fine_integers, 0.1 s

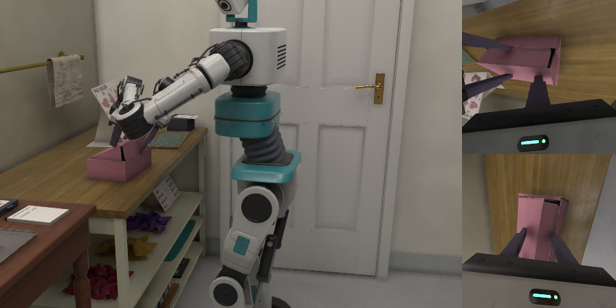R 492 -49 115, 56 1 -83, -83 -1 -56, 66. L 525 48 137, 47 -30 -83, -1 94 -34, 0. Base. Camera -331 1634 577, 25 -93 -26, -97 -26 1
49214,-4902,11504,-18926,18714,-5667,6551,52535,4767,13655,-1226,26229,-4560,0,0,0,0

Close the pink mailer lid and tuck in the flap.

47836,-4995,13698,-18895,18751,-5682,6551,52519,4793,13597,-1227,26237,-4548,0,4,3,2
